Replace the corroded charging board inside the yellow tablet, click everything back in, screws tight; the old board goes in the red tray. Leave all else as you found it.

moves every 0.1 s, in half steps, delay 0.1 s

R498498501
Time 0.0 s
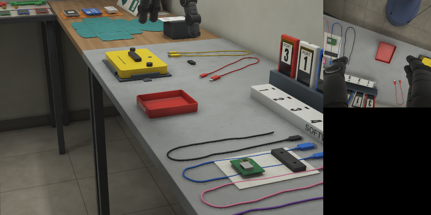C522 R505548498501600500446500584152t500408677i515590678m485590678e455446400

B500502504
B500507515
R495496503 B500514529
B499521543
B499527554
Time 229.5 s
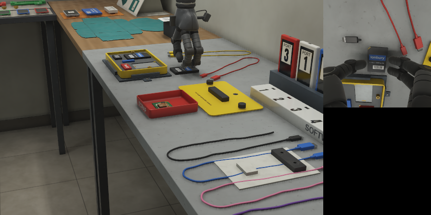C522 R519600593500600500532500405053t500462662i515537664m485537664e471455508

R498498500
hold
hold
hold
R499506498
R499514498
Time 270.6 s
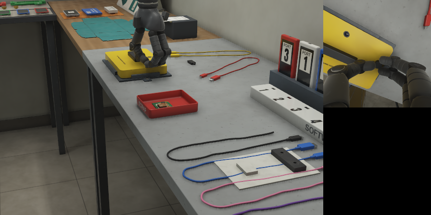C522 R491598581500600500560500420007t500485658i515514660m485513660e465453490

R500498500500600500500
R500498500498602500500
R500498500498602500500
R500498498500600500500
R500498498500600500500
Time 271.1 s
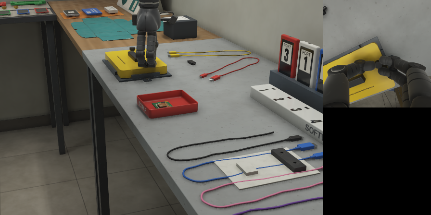C522 R492598581500600500482500402007t500485658i515514660m485513660e470460486

R499498498500602500500
R499498498499600498500
R499498498499600498500
R499498498500600498500
R499498498500600500500
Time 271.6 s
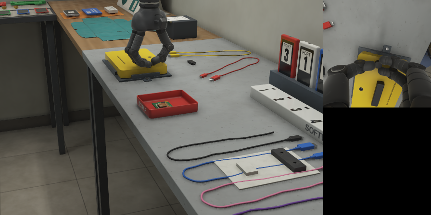C522 R492598581500600500408500462007t500485658i515514660m485513660e474467482

R497498497500598500500e513524489
R497498497500594498500e502504499
R497498497500594498500
R497498497498598500500
R497498497498600500500
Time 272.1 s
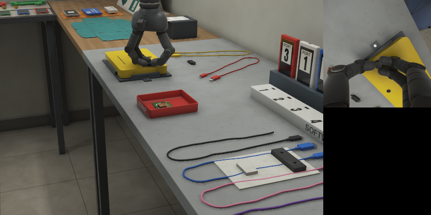C522 R492598580500600500412500547007t500485658i515514660m485513660e476471479

R496498499499598498500t500516491m500486491
R494498499499600498500
R494498499500600500500
R496498499500600500500
R496498499498600500500
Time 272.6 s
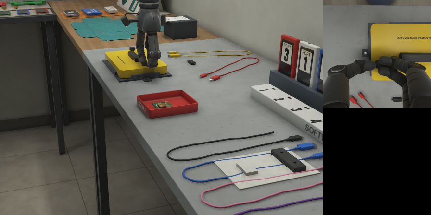C522 R492598580500600500474500597007t500485658i515514660m485513660e479477477

R496498501498602500500
R496498501498600500500e508516500
R496498501498600500500
R496498501498600500500
R496498501500588500500
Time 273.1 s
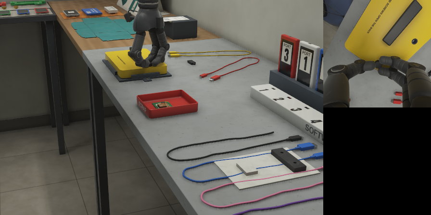C522 R491598580500600500567500574007t500485658i515514660m485513660e481482476

R496498501500552500500
hold
hold
R498494501500496500500t500514492i500486492e497490505
R498492500500488500500t500507497i500494497m500494496e487470509
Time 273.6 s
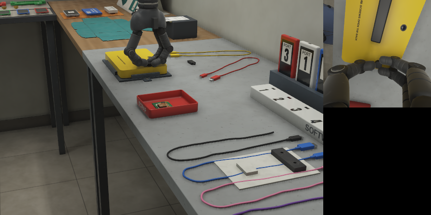C522 R491598580500600500587500549007t500485658i515514660m485513660e483484475

R498492500500462500500t500499500i500501500m500501500e480456514
R498492500500434500500t500498500i500502500m500502500e483464510
R498494500500420500500t500497500i500503500m500503500
R500496498500412500500t500497500i500504500m500504500
R500498498500406500500t500497500
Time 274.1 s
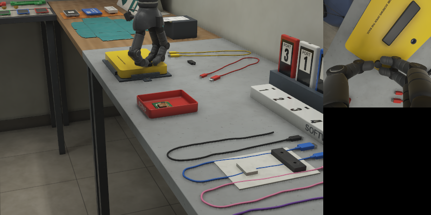C522 R491597580500600500555500584012t500482659i515516661m485515660e478476477

R499496498500404500500t500499500m500503500
R498496500502404500500
R500496500502402500500
R500498498500404500500e501498504
R500498500500406500500
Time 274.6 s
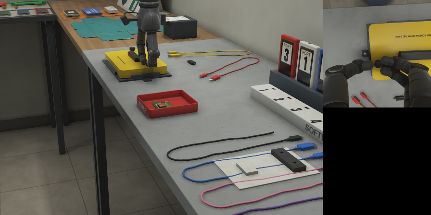C522 R492597580500600500479500598016t500480659i515518660m485519660e476471479

R500498502500408500500
R498496501500406500500
R498496500500404500500
R498496501502400500500m500501500
R498498501502400500500
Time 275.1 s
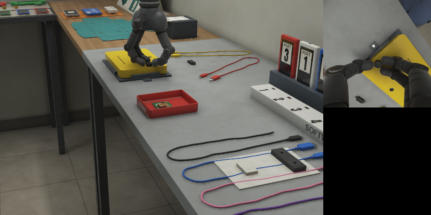C522 R492598580500600500408500540016t500480659i515519660m485518660e474467481

R498496501502398500500e486476515
R498496500500398500500
R498496501500398500500
R496496501502398500500
R496498501502398500500
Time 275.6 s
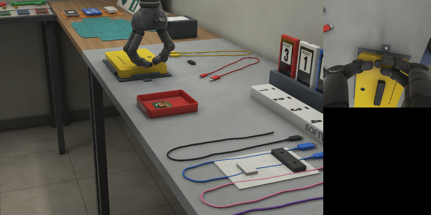C522 R492597581500600500409500459016t500480659i515519660m485519660e470460486

R496498499502396500500
R496496501502396500500e485476519
R496496501502398500500
R494496499500398500500
R494496499500396500500
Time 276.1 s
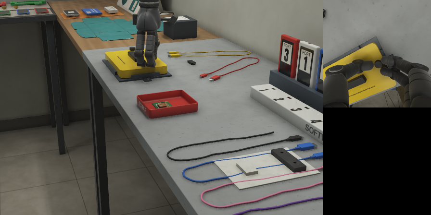C522 R492598581500600500478500402016t500480659i515519660m485519660e466453490

R496496499502398500500
R497498497502398500500
R495498497502398500500e483478521
R490500498502396500500t500498501
R494498499500400500500t500498501
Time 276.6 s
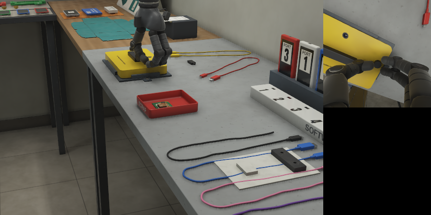C522 R491598581500600500572500430016t500481658i515519660m485519660e461446495

R497496497500434500500t500499500
R499496498
hold
hold
R498498500t500503500i500496500m500497500e512512495
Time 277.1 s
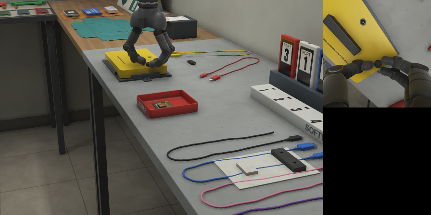C522 R491598581500600500593500463017t500480659i515519660m485519660e458443498

R496500499t500505500i500495500m500495500e519520488
Rt500505500i500494500m500495500e517518490
R498498500500502500500t500501500i500494500m500495500
R498498500500504500500t500498500i500500499m500495500
R498500500500506500500t500500499i500499499m500500499
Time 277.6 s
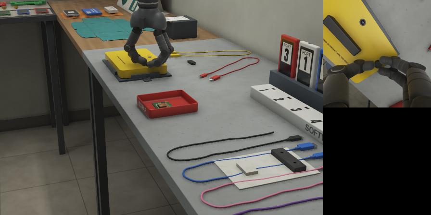C522 R491598581500600500592500462009t500482659i515514661m485514661e460445496

R496500499500516500500t500507496i500494497m500496497
R496498501500532500500t500514493i500489495m500491495
R498498501500560500500t500517490i500486493m500487493
R498498501498586500500i500485492m500486492
R500498500498600500500t500516490i500484492m500485492
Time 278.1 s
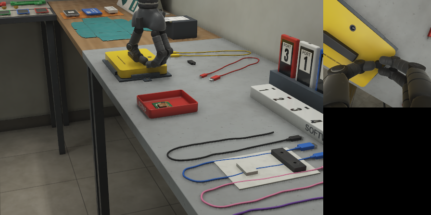C522 R491598581500600500580500441007t500484658i515514660m485513660e461447494

R500498500498600500500
R500498500500600498500
R500498500499602498500i500484491
R500498500500600500500e519528488
R500498500500602500500
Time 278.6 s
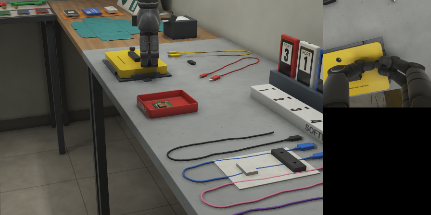C522 R492598581500600500494500400006t500484658i515514661m485513660e466454489

R500498498500600500500
R500498498500602500500
R499498498500600500500
R499498498500600498500
R499498498499600498500
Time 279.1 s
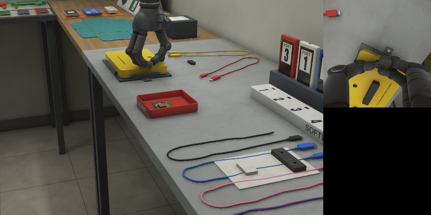C522 R492598581500600500418500443006t500484658i515514661m485513660e471461485

R499498498500600500500
R499498498500600500500
R497498497500602498500
R497498497499602498500e514524491
R497498497498600500500t500516490m500486491
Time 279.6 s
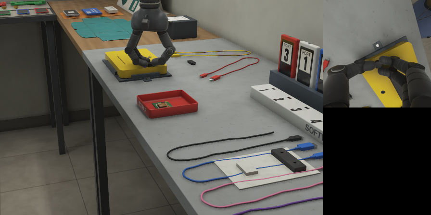C522 R492598580500600500405500530006t500484658i515513661m485513660e475468481

R497498497498602500500t500515491i500485491
R497498497500600498500t500514492i500486492m500487492
R496498499500602498500t500515491i500485491m500486491
R496498499499600498500t500516490m500484491
R496498499498602500500m500483490
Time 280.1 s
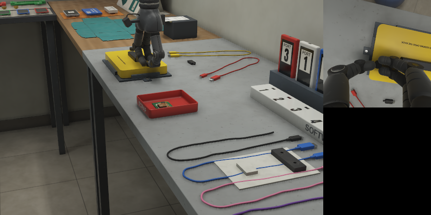C522 R492598580500600501457499590006t500485658i515512661m485514661e478475477

R494498499498600500500
R496498499498602500500i500489492
R496498501498602500500
R496498501500602500500i500492494m500481489e509520498
R496500501500602500500i500496498
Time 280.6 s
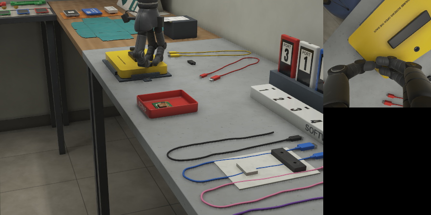C522 R491598580501600500552500585002t500485658i515505656m485515661e481480476

R498500501500590500500
R498500501500554500500i500498500m500480488
Ri500500501
Rm500482489
Ri500501502m500480487
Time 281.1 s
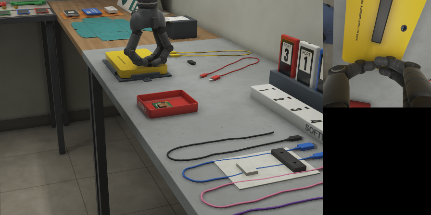C522 R491598580501600500587499549001t500486658i515503656m485515661e482482476

R498496500t500510494i500501501m500486492
R498490500500502502500t500502499i500500501m500496498e496492499
R498482500500504502500t500499500i500501500m500501500e489476503
R498480501500506500500t500497500i500503500m500502500e487472503
R498480501502498500500t500496500i500504499m500504499e485474501
R498478500500480500500t500493500i500511501m500507500
R498470500500456500500t500495500i500512502m500504499
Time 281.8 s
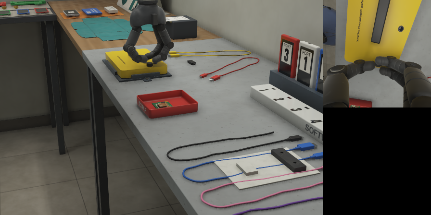C522 R491595580500600500588500548006t500483658i515505656m485517661e479476477

R494468507500426500500i500511503m500501499
R492472515502406500500t500499501i500507503
R491480522502396500500m500499500
R487490528502392500500
R487496530500394500500i500501501
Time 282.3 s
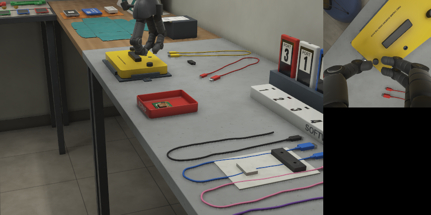C522 R490589583500600500539500592019t500478659i515519659m485521660e474468480

R487498530500398500500e502486535
R489496530500398500500
R489496530502396500500
R487496530502392500500
R484496531501392502500
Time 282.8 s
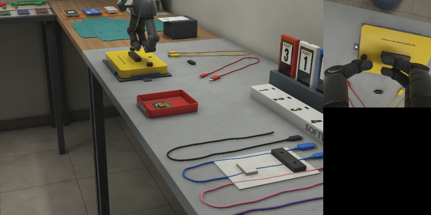C522 R488589591500600500449501586019t500478659i515520660m485520660e472461490

R486498532502392500500
R488498532502392500500
R489496530502392500500
R487496530502394500500
R487496530502394500500e479472544
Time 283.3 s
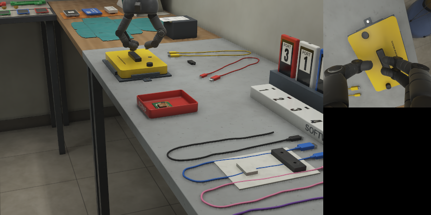C522 R485589599500600500401500514019t500478659i515520660m485520660e468453502

R487496530502392500500
R486496532502390500500
R486498532502392500500
R487498530502392500500
R488496532502392500500
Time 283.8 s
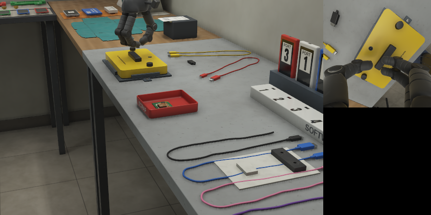C522 R482589608500600500441500420019t500478659i515520660m485520660e462445514

R488494532502392500500
R486496532502394500500
R487496530502394500500
R487498528502396500500e486492540
R487498530502396500500e501506529
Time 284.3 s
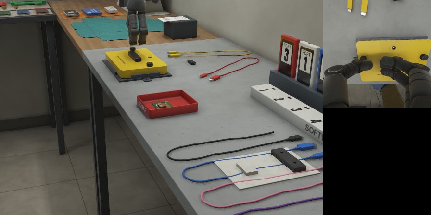C522 R479589617500600500533500406019t500478659i515520660m485520660e454439526

R489498530502398500500e513516522
R489496530502398500500e516518520
R490500526502398500500e515516522
R489512518500398500500e515518524
R493520513500408500500e516520520
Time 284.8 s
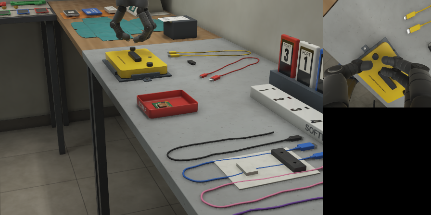C522 R477589625500600500595500470019t500478659i515520660m485520660e455440532

R495520505500444500500e522524509
R496514501e529526499
R496506499e529526492
Re525524492
R498498500500500500500e525522492
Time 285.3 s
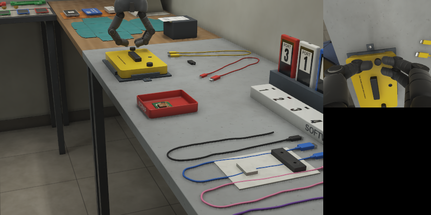C522 R476594627500600500599500513019t500478659i515520660m485520660e459445534

Re522520493
hold
hold
hold
R494508501t500505500i500495500m500495500e516518502
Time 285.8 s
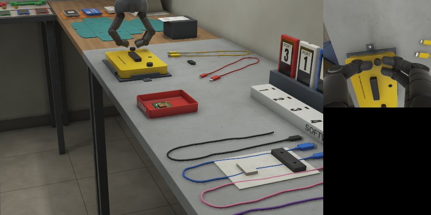C522 R476594627500600500599500513019t500478659i515520660m485520660e463448532

R494518501e529530501
R496518499t500505500i500495500m500495500e531532499
R498508500t500504500i500495500m500495500e526528496
R496502499500504500500t500498500i500495500m500499500e522526493
R496500499500508500500t500498500i500499500e525528492
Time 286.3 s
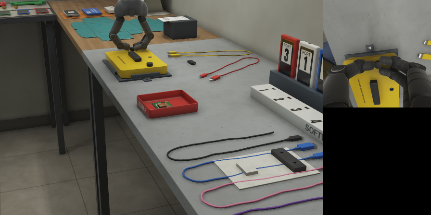C522 R476597627500600500599500513009t500483659i515515660m485515660e467453532

R498500501500518500500t500505497i500495497m500494497e531534489
R498498501500532500500t500512493i500490494m500489494
R498498501500562498500t500517490i500487492m500485492
R498496501500586498500t500515491e522530493
R498496501500598500500t500516491i500489494m500485492
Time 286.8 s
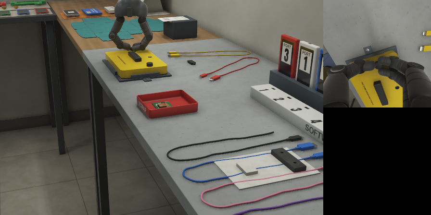C522 R476598627500600500599500487005t500485657i515510659m485513660e473459529

R498496500500600500500i500488494
R498496500499602498500
R498496500499604498500e521530497
R498496500500602500500
R498496500500600500500
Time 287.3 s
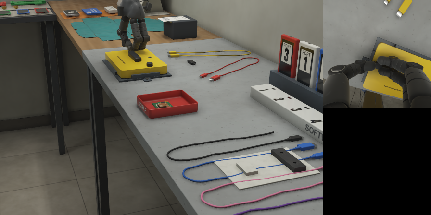C522 R476598628500600500558500419004t500486658i515509659m485514660e478465527

R498496500498600500500
R498496500498596500500e516526500
R498496500499592498500
R498496500499592498500e506510501
R496496499498596500500
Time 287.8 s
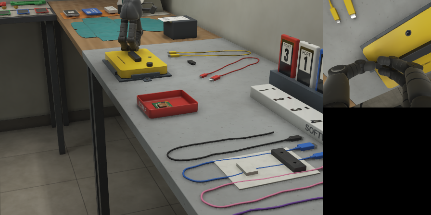C522 R477598627500600500465500406003t500486658i515509659m485514660e482471525

R496496499500600500500
R496496499500602500500i500489494m500484490
R496496499498602500500
R496496499498600500500e514524501
R496496501498602500500
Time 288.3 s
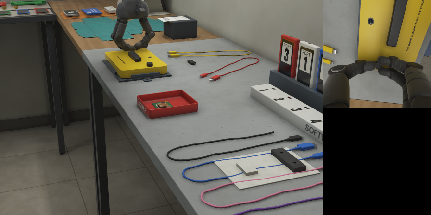C522 R477598627500600500405500468003t500486658i515509659m485513660e483474524

R496496501500600500500
R496496501500600500500e513524497
R496496501500600500500
R495496503500602500500
R495496503500602500500e510522500
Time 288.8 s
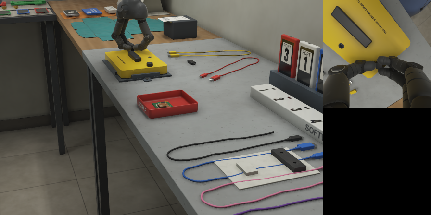C522 R477598626500600500417500556003t500485658i515509659m485513660e486479522

R497496503500602500500
R497496503500602500500i500490495
R495496503500602500500e510520500
R495496503500600500500
R497496503500596500500
